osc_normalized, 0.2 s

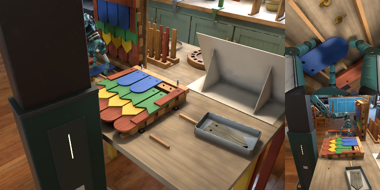R 326 -365 29, -2 17 -98, 84 54 8, 101, tips 0 -59 153, 51 30 153, -50 29 152. Base. Camera -787 204 633, 66 -53 -53, -62 -79 1

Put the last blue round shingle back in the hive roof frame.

[-0.001, -0.001, -0.002, 0.000, 0.000, 0.000, -0.37, 0.000, 0.000, 0.000, 0.000, 0.000, 0.000, 0.000, 0.000, 0.000, 0.000, 0.000, 0.000]
